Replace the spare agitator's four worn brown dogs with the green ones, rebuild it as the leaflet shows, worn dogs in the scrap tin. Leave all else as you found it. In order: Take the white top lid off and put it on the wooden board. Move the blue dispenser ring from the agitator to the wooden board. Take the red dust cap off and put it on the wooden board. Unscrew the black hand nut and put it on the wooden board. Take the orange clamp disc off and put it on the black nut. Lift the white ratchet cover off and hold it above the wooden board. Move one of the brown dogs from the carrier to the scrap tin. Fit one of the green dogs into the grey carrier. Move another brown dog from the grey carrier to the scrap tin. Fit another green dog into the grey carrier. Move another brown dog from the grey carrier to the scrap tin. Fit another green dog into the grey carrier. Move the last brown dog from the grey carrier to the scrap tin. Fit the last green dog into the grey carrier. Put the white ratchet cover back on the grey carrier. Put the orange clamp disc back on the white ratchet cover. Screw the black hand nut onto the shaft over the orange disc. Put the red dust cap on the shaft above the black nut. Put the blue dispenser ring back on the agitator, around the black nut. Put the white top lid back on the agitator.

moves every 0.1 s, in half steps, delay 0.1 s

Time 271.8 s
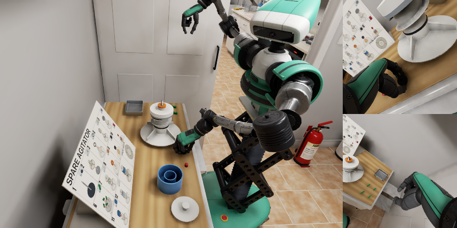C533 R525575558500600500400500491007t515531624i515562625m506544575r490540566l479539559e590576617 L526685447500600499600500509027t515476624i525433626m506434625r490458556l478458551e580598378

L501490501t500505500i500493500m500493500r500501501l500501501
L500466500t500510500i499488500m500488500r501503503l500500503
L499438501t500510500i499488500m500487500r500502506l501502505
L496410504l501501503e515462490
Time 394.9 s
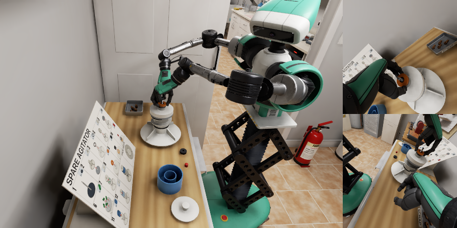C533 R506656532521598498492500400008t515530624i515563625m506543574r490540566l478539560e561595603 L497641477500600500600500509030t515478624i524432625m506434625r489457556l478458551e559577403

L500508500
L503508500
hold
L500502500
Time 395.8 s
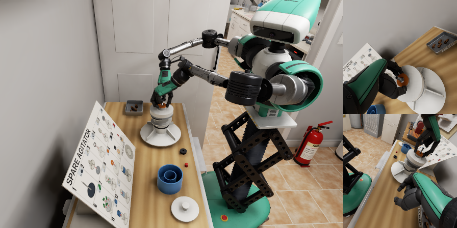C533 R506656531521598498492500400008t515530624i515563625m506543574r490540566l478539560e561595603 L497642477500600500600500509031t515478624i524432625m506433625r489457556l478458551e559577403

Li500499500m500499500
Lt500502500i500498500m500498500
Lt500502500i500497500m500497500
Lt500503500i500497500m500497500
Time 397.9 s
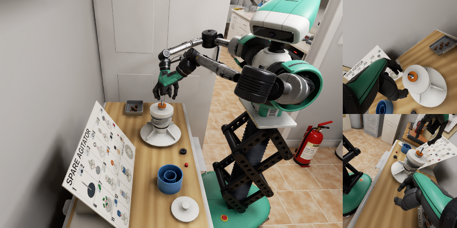C533 R505657532521598498492500400008t515530624i515563625m506543574r490540566l478539560e561595603 L506628469500600500600501509052t515487624i524420626m506419625r490460566l479461559e568571393

L581522414
L572546423
L560572436
L544598453
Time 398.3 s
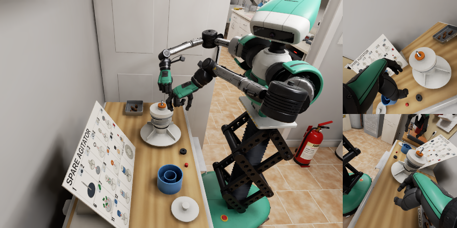C533 R506656531521598498492500400008t515530624i515563625m506543574r490540566l478539560e561595603 L521638452499600500600501509052t515487624i524420626m506419625r490460566l479461559e583577378

L529612469e519544480
L519618480
L514620485
L511612488
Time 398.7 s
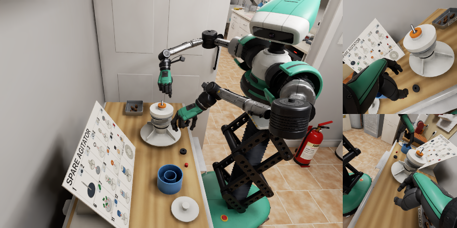C533 R505657532521598498492500400008t515530624i515563625m506543574r490540566l478539560e561595603 L525659448500600500600500509052t515487624i524420626m506419625r490460566l479461559e585587375

L510598493e487536505
L505580494e485530510
L503566497e485522510
L503548500
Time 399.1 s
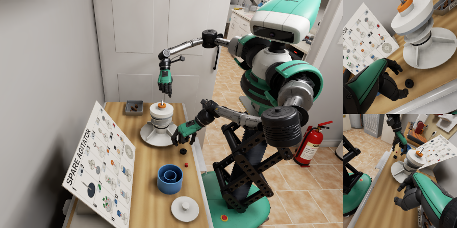C533 R506656531521598498492500400008t515530624i515563625m506543574r490540566l478539560e561594603 L526676447500600500600500509052t515487624i524420626m506419625r490460566l479461559e582593377

L500522500499500501500
hold
hold
hold
L500512500t500495500i500505500m500505500
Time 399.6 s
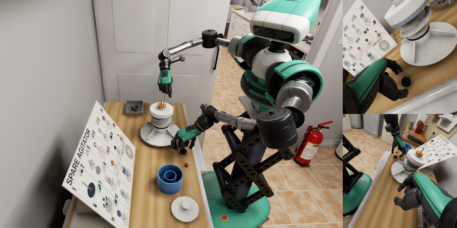C533 R506656531521598498492500400008t515530624i515563625m506543574r490540566l478539560e561594603 L526679447500600500600500509052t515487624i524420626m506419625r490460566l479461559e581594378

L500524500
L501530501i500505500
L500524500t500496500i500506500m500505500
L501514499t500496500i500506500m500505500
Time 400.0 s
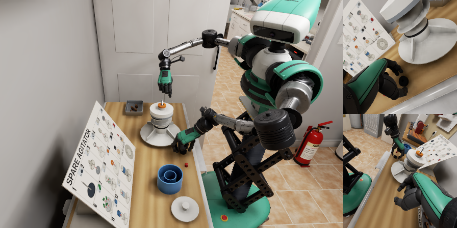C533 R505656531521598498492500400008t515530624i515563625m506543574r490540566l478539560e561594603 L526684447500600500600500509042t515482624i524425626m506425625r490460566l479461559e580597378

Li500506500
L501500501t499496500i500506500m500505500
Lt499496500i500506500m500505500
Lt500496500i500506500
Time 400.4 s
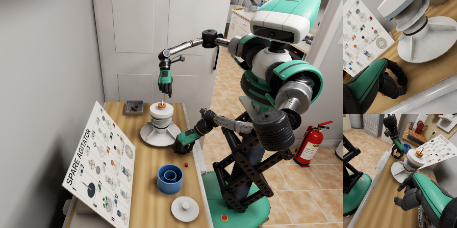C533 R506656532521598498492500400008t515530624i515563625m506543574r490540566l478539560e561594603 L526685447500600500600500509030t515478624i524433626m506431625r490460566l479461559e580597379

Lt500496500i500506500m500505500
Lt500501500i499502500m500505500
Lt500501500
L500494500m500505500
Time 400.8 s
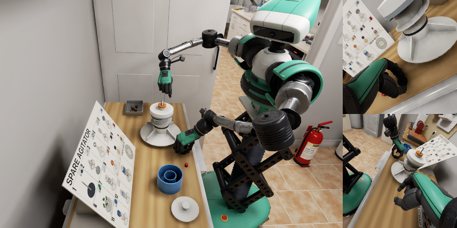C533 R506656532521598498492500400008t515530624i515563625m506543574r490540566l478539560e561594603 L526685447500600500600500509027t515478625i524436626m506437625r490460566l479461559e580597379

L500486500t501495499i500504499m500500499
L500474500t501490498i500506498m500502499r500500498l500500499
L501468499i500505499m500501499r500500497l500500497
L501464499t501490498i499505498m500503499l501500497
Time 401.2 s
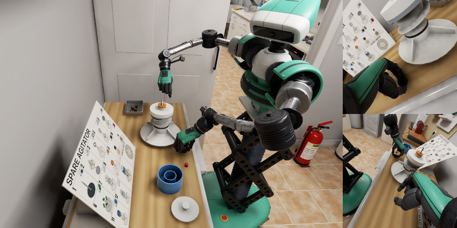C533 R505656532521598498492500400008t515530624i515563625m506543574r490540566l478539560e561594603 L526680447500600500600500509024t515477624i524437626m506437625r490460564l479461558e581596378

L500466500t501490498i499506498r500500497e505478494
L499476501t501489498i499507498m500504498r500500497l501499498e501486499
Ll501499498e500496500
Lr500500497l500500498
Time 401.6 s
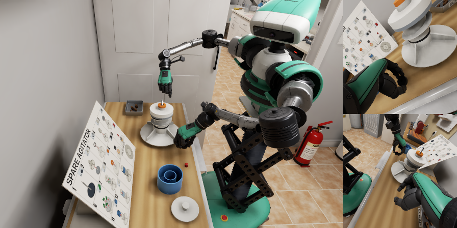C533 R506657532521598498492500400008t515530624i515563625m506543574r490540566l478539560e561595603 L526676447500600500600500509024t514476624i524437626m506438625r490460561l479460555e582593377

Lm500503499l500500498
L501500499r500499497l500500498
L500486500
L497460503
L493426507t502490498i498507498r500499498l500499499e508470497
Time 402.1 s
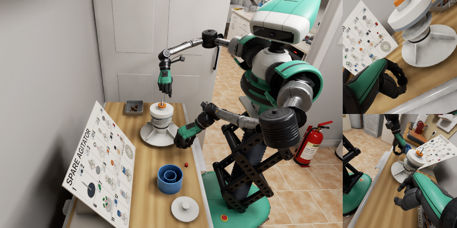C533 R506656531521598498492500400008t515530624i515563625m506543574r490540566l478539560e561595603 L526674447500600500600500509024t514476624i524437626m506437625r490459558l479460553e583592376

L490400510e510456495
Re501500501 L489386512e511450497
L492386512501500499500e513454498
L488384516t502487498i499508498m500504499r500498499l500499499e506456503
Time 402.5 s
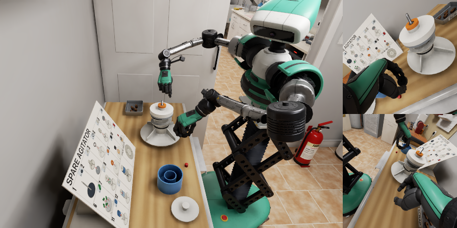C533 R506657532521598498492500400008t515530624i515563625m506543574r490540566l478539560e561595603 L524655449499600500600501509024t515476624i524437626m506437625r490459557l478459552e585583376

L480386522t502486497i499509497m500505498e492452514
L466396537t502485497i499510497
L451414553t502490498i499508498m500503499
L436440569
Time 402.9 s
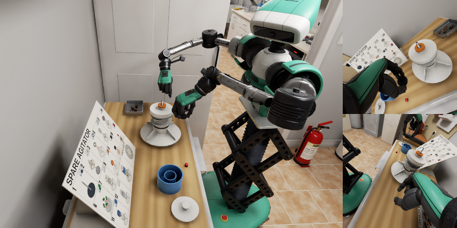C533 R506656531521598498492500400008t515530624i515563625m506543574r490540566l478539560e561594603 L519633454500600500600500509023t515476624i524437626m506438625r490457556l478458551e580574381

L425466578
L422486580e428478583
L425496578t502488497m500504498
L438506563t502487497i498509497
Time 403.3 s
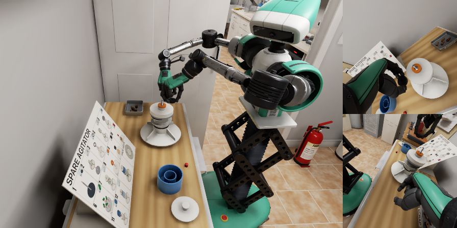C533 R505657532521598498492500400008t515530624i515563625m506543574r490540566l478539560e561594603 L504627470501600500600499509024t515476624i524437626m506437625r490457556l478458551e566570397

L462520541t502485497i498510497m500505498
L482524519
L493516504
Lt501490498i498508498m500503500
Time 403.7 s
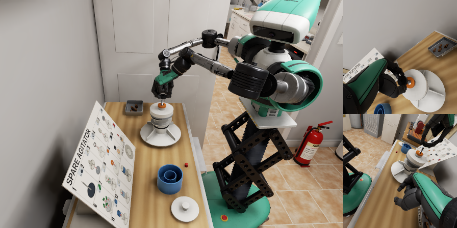C533 R505657532521598498492500400008t515530624i515563625m506543574r490540566l478539560e561594603 L497630477500600500600500509023t515476624i524437626m506438625r490457556l478458551e561572403

hold
Lm500503499
hold
L500500500
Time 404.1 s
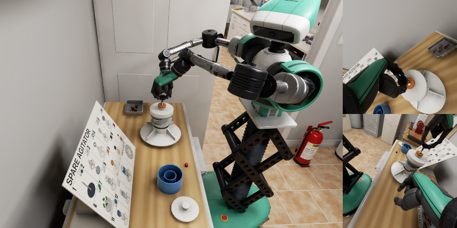C533 R506656532521598498492500400008t515530624i515563625m506543574r490540566l478539560e561594603 L497631477500600500600500509024t515476625i524437626m506437625r490457556l478458551e561572403

hold
L500502500
L500504500
L500506500
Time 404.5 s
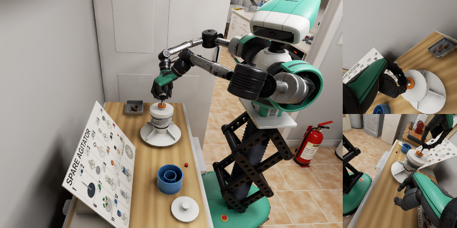C533 R506656532521598498492500400008t515530624i515563625m506543574r490540566l478539560e561594603 L497631477500600500600500509024t515476625i524437626m506438625r490457556l478458551e561572403

L500508500
L500510500
L500510500
hold
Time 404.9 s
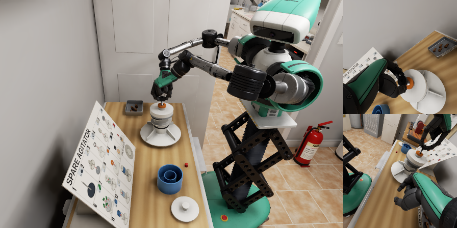C533 R506656532521598498492500400008t515530624i515563625m506543574r490540566l478539560e561594603 L497633477500600500600500509024t515476625i523437626m506438625r490457556l478458551e560573403

hold
hold
L503502500500484500500t501488497i499509497m500504498
L503504500500468500500t502482495i499511496m499506497
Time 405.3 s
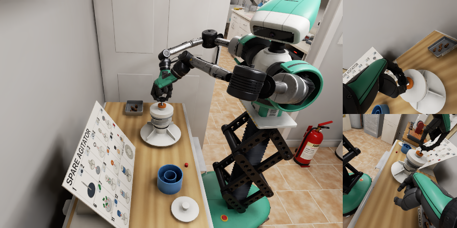C533 R506656531521598498492500400008t515530624i515563625m506543574r490540566l478539560e561594603 L497633477500600500599500513024t515476625i524437626m506438625r490457556l478458551e560573404

L503508500500460500500i498512496e484494534
L500510500500454500500t502480495i498513496m500507498e483494539
L501508499500428500500m500507498e475494562
L503502500501400499500e467504585
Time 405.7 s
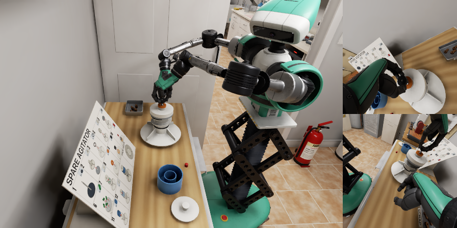C533 R505656531521598498492500400008t515530624i515563625m506543574r490540566l478539560e561594603 L497635477500600500588500547023t515475624i524437626m506438625r490457556l478458551e556572412

L504500501500384500500t503479494m500508497
L503500503500380500500t503477493i497515495m500509496e472522597
L504500501499380499500t504474492i497516494m499510496e482506604
L504500501500380497500t504473491i497517494m499511495e493498601
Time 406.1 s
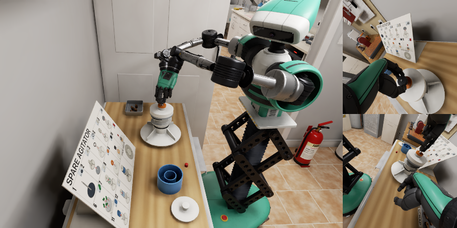C533 R505656532521598498492500400008t515530624i515563625m506543574r490540566l478539560e561594603 L497635477500600500527500596022t515475624i524437626m506438625r490457556l478458551e551574431

L504498501500380500500e496512592
L504500501500388500500m500510496e501514583
L504504501500420500500e503510558
L501506501500456500500
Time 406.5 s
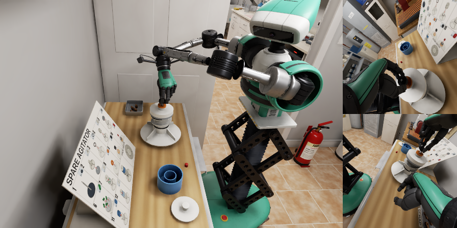C533 R505657532521598498492500400008t515530624i515563625m506543574r490540566l478539560e561595603 L498636477500600500455500589022t515475624i525437626m506439625r490457556l478458551e551576448

L501510501
L501510499501504499500t503477493i497516494m500509496
L501508499500546500500t502480495i497515495m500507497e497494465
L500504500500590500500t502477493i497515495m499508497e501476438
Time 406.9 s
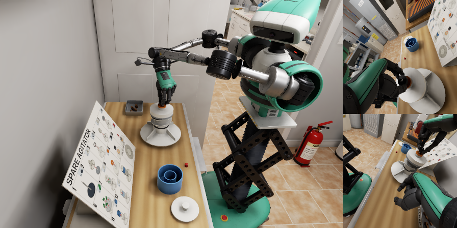C533 R505656532521598498492500400008t515530624i515563625m506543574r490540566l478539560e561595603 L498637477500600500458500591022t516475624i525438626m507439625r490457556l478458551e550577447

L497502500501616501500t502474492i497516494m499508497
L497502500500622500500t502473491i497517494m499509496e514450423
L499502501500622500500
L497502503500624500500
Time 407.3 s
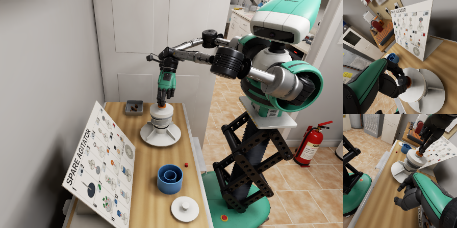C533 R506656531521598498492500400008t515530624i515563625m506543574r490540566l478539560e561594603 L497637477500600500535500594022t515475624i525438626m506439625r490457556l478458551e553569432

L497502503500624500500
L499502501499622501500
L499502501499622501500e536498400
L499502501500622500500
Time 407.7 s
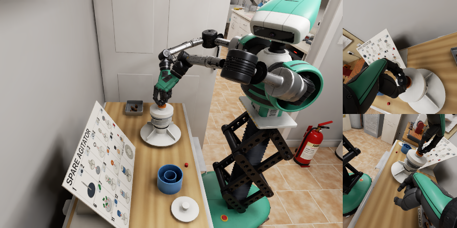C533 R506656531521598498492500400008t515530624i515563625m506543574r490540566l478539560e561594603 L497637477500600500593500537022t515475624i525438626m506439625r490457556l478458551e558566412

L499502501500620500500
L500502500500616500500e534528425
L500502500499606501500
L499502499500596500500
